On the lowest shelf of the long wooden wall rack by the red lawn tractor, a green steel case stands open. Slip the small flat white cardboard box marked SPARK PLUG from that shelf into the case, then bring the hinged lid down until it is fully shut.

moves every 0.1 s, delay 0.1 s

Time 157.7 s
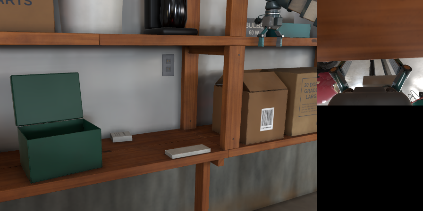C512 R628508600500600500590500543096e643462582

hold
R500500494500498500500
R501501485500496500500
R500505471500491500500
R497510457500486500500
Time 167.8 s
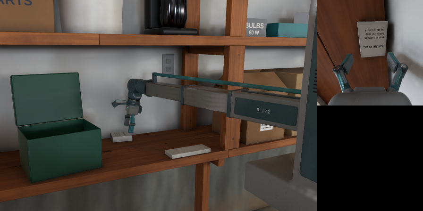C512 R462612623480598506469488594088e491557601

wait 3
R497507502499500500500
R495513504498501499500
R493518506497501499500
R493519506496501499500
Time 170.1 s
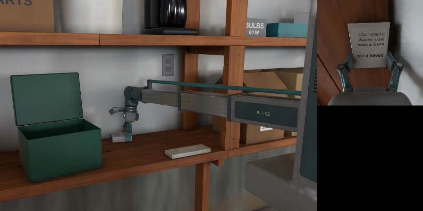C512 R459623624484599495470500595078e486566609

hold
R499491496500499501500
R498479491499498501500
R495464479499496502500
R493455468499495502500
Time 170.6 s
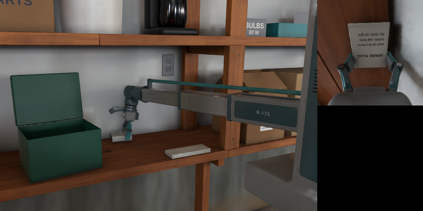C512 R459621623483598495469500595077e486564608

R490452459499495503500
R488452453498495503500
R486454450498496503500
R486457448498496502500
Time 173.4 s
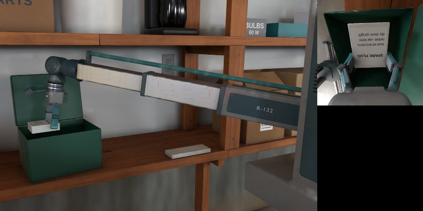C512 R397583531485598490445500584077e429530528

R501522501
R501541501
R502554501
R501560501
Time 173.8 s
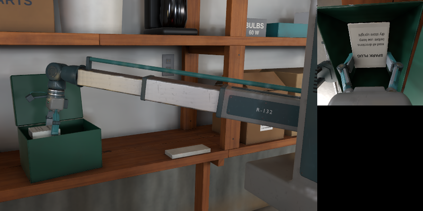C512 R397594531485598490445500584077e429540529

R501558500
R500548500
R501537500
R501526500
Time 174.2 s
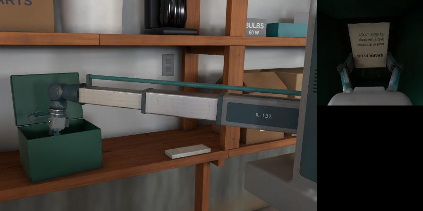C512 R397609531485598490445500584077e430552529

R500517500
R500510500
R500505500500500500519
hold
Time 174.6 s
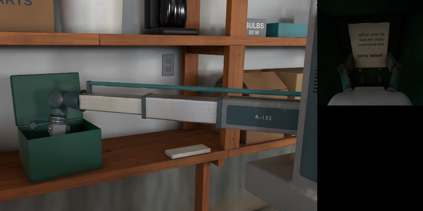C512 R398615531485598490445500584077e430559529

R500501500
hold
hold
hold
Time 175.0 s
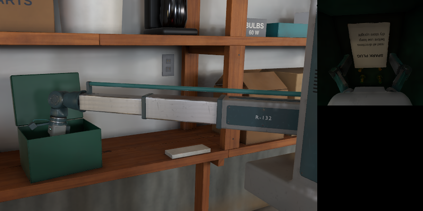C512 R398615531485598490445500584096e430559529

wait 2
R500488500
R501474501
R504458503497500504500
R509448508493501509466
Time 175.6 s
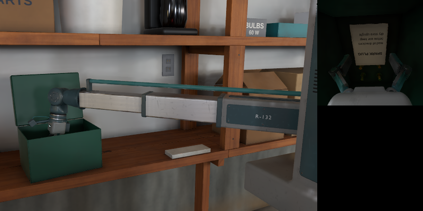C512 R398609532485598490445500584096e430554529

R518445517490501514500
R527446525487502517500
R534449533487501518500
R539452537487501517500
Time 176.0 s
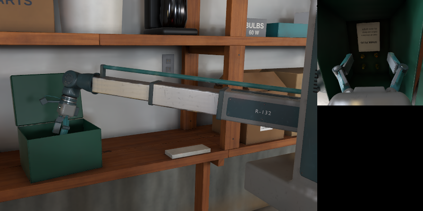C512 R404593537471593480446502584083e441544537

R541454539487501517500
R541455540487502516500
R540455542487502516500
R538456543487501516500
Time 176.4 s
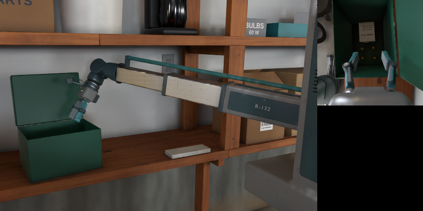C512 R417578550453582467447504585062e462535554

R534456546487501517500
R528455548487501518500
R514455552486501518500
R499456554486501518500
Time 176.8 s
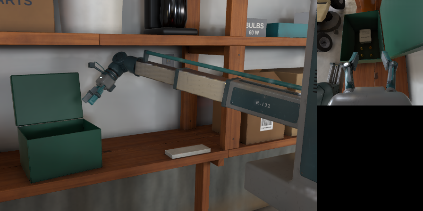C512 R428563565439566457447506585062e480530572

R484459555486500517500
R476463552487500516500
R475470543490500514500
R479478533492500511500
